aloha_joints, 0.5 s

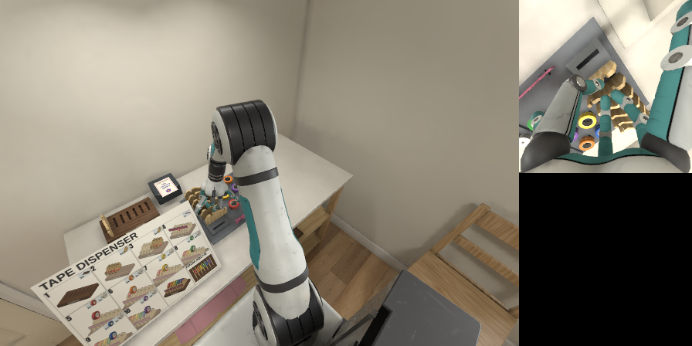R joints 19 30 107 20 49 -32, 554 -101 890, 2 27 -96, 100 -3 1, 17, tips 0 -17 147, 113 -37 129, 10 14 146, -9 13 147, -113 -36 129. Torso joints 647. Base. Camera 2 129 1599, 54 -50 -68, -67 -74 0
[0.333, 0.523, 1.863, 0.351, 0.856, -0.552, 0.11, 0.000, -0.017, 0.147, 0.113, -0.037, 0.129, 0.010, 0.014, 0.146, -0.009, 0.013, 0.147, -0.113, -0.036, 0.129, 0.647, 0.000, 0.000, 0.000]

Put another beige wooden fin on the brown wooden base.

[0.337, 0.535, 1.877, 0.341, 0.836, -0.570, 0.11, 0.000, -0.016, 0.147, 0.113, -0.037, 0.129, 0.010, 0.013, 0.146, -0.009, 0.013, 0.147, -0.112, -0.036, 0.129, 0.647, 0.000, 0.000, 0.000]
